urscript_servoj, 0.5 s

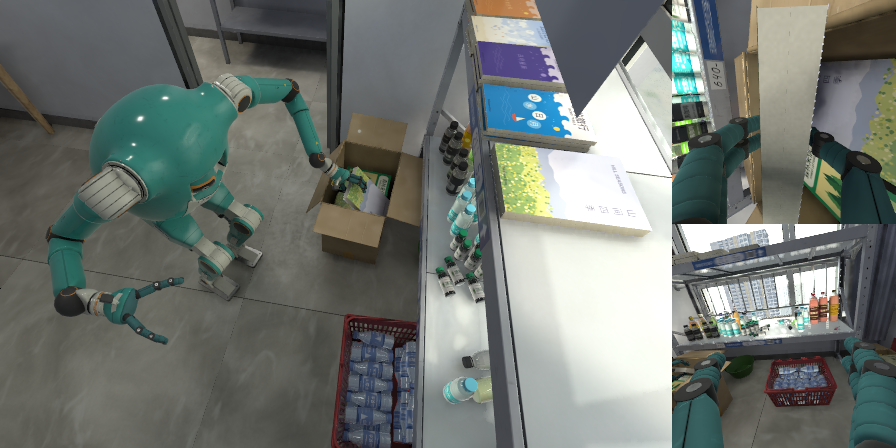R joints -12 15 56 138 120 -51 32, 331 -387 768, 91 41 -7, 40 -91 -8, 126, tips 0 -75 146, 12 74 147, -12 74 147. L joints 22 68 -30 105 -21 -41 99, 500 440 450, 78 17 -60, -59 -11 -80, 40, tips 0 29 146, 12 -27 147, -12 -28 147. Torso joints 229. Base. Camera 825 -468 1592, -24 51 -83, 89 46 2
servoj([-0.2102, 0.2628, 0.9743, 2.4074, 2.0977, -0.8957, 0.5501]) # right
rq_move(0) # right
set_thumb([0.000, -0.075, 0.146]) # right
set_index([0.012, 0.074, 0.147]) # right
set_middle([-0.012, 0.074, 0.147]) # right
servoj([0.3923, 1.1955, -0.5218, 1.8319, -0.3745, -0.7147, 1.7219]) # left
rq_move(174) # left
set_thumb([0.000, 0.029, 0.146]) # left
set_index([0.012, -0.027, 0.147]) # left
set_middle([-0.012, -0.028, 0.147]) # left
set_torso([0.229])
set_base([0.000, 0.000, 0.0000])

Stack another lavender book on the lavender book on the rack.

servoj([0.4261, 1.1715, -0.5322, 1.7815, -0.3731, -0.6903, 1.7107]) # left
rq_move(218) # left
set_thumb([0.000, 0.025, 0.145]) # left
set_index([0.012, -0.021, 0.147]) # left
set_middle([-0.012, -0.021, 0.147]) # left
set_base([0.000, 0.000, 0.0003])
